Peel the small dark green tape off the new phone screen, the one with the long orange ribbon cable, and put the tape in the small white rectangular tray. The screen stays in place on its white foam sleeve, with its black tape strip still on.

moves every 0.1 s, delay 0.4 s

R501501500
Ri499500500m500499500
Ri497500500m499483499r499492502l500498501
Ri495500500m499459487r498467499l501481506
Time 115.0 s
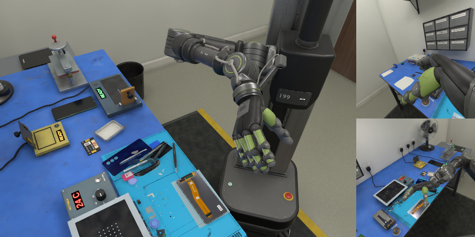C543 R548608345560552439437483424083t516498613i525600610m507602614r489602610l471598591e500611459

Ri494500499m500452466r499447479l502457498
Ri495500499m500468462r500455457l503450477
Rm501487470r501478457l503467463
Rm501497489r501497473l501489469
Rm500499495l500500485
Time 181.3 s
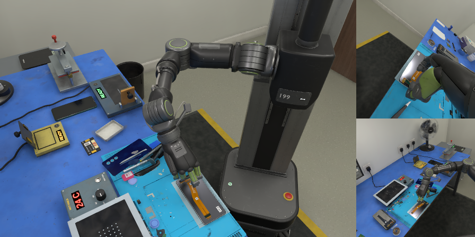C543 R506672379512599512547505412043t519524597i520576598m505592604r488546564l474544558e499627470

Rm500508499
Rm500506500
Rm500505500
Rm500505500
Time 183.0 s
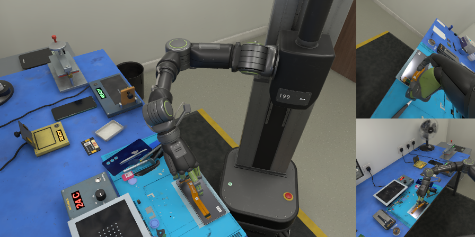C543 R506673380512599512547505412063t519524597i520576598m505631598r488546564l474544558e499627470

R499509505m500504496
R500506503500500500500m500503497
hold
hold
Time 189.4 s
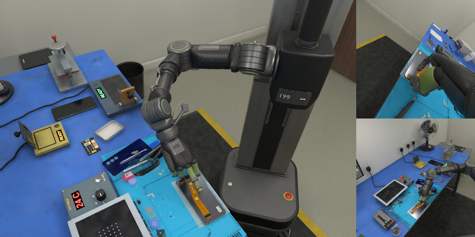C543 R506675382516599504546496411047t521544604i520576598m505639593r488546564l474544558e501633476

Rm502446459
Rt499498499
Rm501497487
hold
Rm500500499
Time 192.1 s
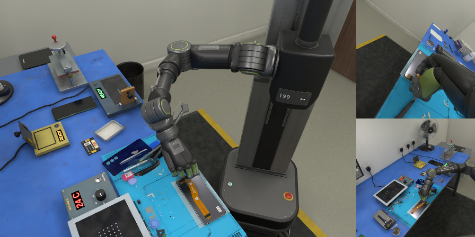C543 R506675383516599504546496411008t519536597i521566597m505555588r488546564l474544558e501633476

Rm500512505
Rm500513504
Rm500513503
Rm500514502
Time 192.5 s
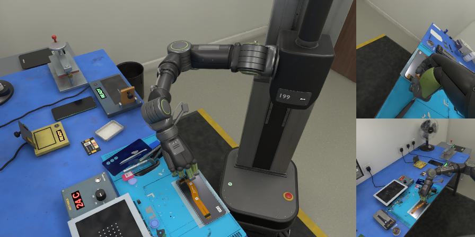C543 R506675383516599504546496411013t519536597i521566597m505566597r488546564l474544558e501633476

Rm500514501
Rm500514500
Rm500514499
Rm500515498
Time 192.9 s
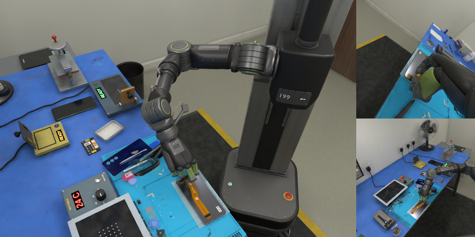C543 R506675383516599504546496411021t519536598i521565597m505581603r488546564l474544558e501633476

Rm500514497
Rm500511498
Rm500508499
Rm500506500
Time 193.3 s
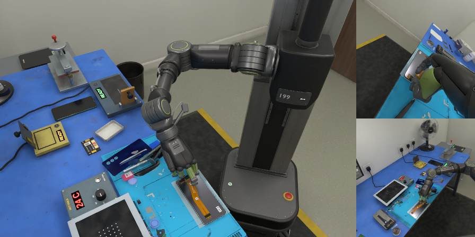C543 R506675383516599504546496411029t519536597i521565597m505598604r488546564l474544558e501633476

Rm500505499
Rm500505499
Rm500505499
Rm500505499
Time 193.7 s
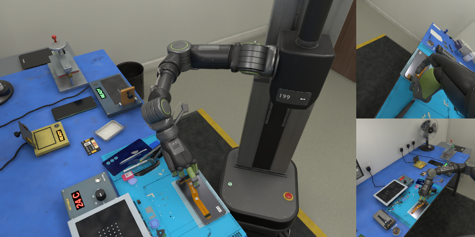C543 R506675383516599504546496411037t519536597i521565597m505614602r488546564l474544558e501633476

Rm500504499
R501503499501500500500m500504499
R501506498m500504499
R502509498502500501500m500504499
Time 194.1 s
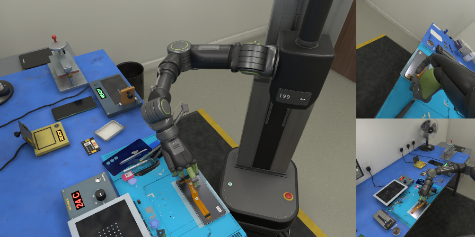C543 R506675383516599504546496411040t519536597i521565597m505620601r488546564l474544558e501633476

R502510498m500504499
R502509499502500501500m500504498
R502508498502500501500m500504498
R502506498m500504498
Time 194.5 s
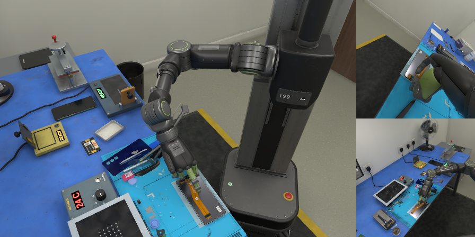C543 R506677382516599505546497411043t519536597i521565597m505627599r488546564l474544558e501632476

R501504499m500504498
Rm500504498
Rm500504497
Rm500504497
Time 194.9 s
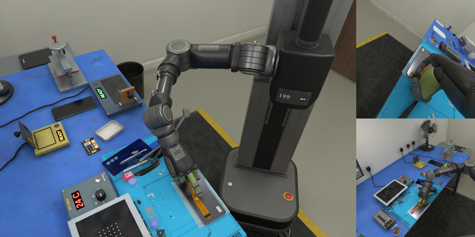C543 R506680381514599508546501411046t519536597i521565597m504632597r488546564l474544558e500631474

Rm500504496
Rm500501499
R501501499501499501500m500501499
R502502499
R502503499
R501503500
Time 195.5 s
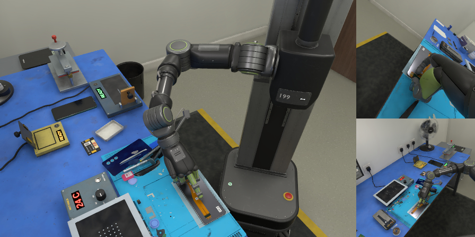C543 R506681381514599508546501411050t519536597i521565597m504639592r488546564l474544558e500631474

hold
hold
hold
hold
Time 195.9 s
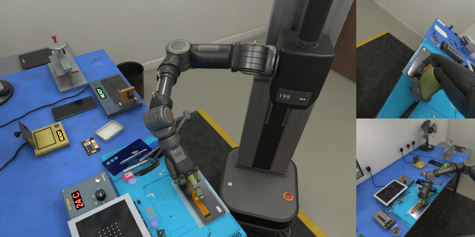C543 R507681381513599509547502412050t519536597i521565597m504640591r488546564l474544558e500630473

R501502499
hold
hold
hold
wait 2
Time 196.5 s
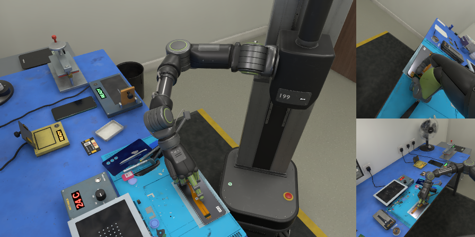C543 R507682381513599509547502412050t519536597i521565597m504640591r488546564l474544558e500630473

R501501500501500500500
hold
hold
hold
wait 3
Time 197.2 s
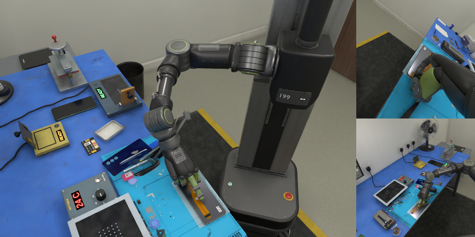C543 R507682381514599510547502412050t519536597i521565597m504640591r488546564l474544558e500630472

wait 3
R501502499500500501500
hold
R501501500
Rm501500500
hold
hold
Rt500502502
hold
hold
